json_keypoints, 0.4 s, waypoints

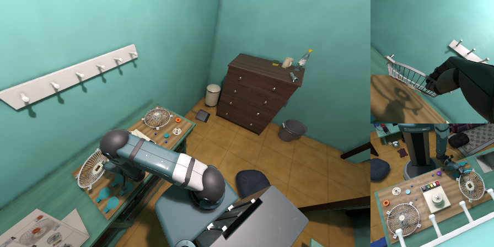R 507 390 905, 60 49 -64, 49 41 77, 0, tips 14 41 124, 21 53 125, 5 55 126. Base. Camera 5 132 1666, 54 -35 -77, -54 -84 0
{"arm": {"points": [435.1, 331.1, 980.8, 501.7, 386.0, 896.8, 511.5, 394.2, 912.2], "thumb": [14.5, 40.8, 123.7], "index": [20.9, 52.9, 125.4], "middle": [4.7, 54.9, 125.8]}, "base": [0.0, 0.0, 0.000]}

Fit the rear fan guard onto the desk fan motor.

{"arm": {"points": [443.2, 299.5, 1038.6, 511.6, 355.6, 956.9, 521.0, 363.5, 972.7], "thumb": [16.4, 54.7, 118.3], "index": [20.1, 42.7, 121.3], "middle": [4.7, 48.9, 122.8]}}
